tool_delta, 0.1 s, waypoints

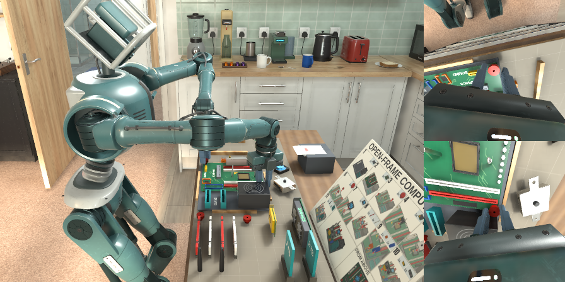R 173 629 1002, 0 100 0, 94 0 35, 23. L -27 628 1188, 1 100 -1, 44 0 90, 32. Base. Camera 683, 0 42 91, 100 0 0

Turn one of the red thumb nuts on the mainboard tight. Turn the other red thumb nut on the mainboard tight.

R500501501500500516496 L499501490499500500500 B500500500
